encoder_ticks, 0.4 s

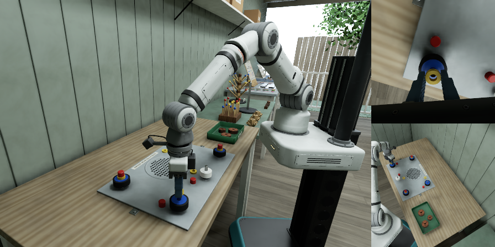R joints -40 52 77 0 52 41, 556 421 69, 0 -1 -100, 0 -100 1, 26. Torso joints 555. Base. Camera 525 928 448, 3 -95 -32, -100 -3 2
1589,2640,2919,2045,2636,2509,26,555,0,0,2048

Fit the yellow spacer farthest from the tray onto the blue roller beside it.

1589,2656,2919,2045,2619,2509,13,555,0,0,2048
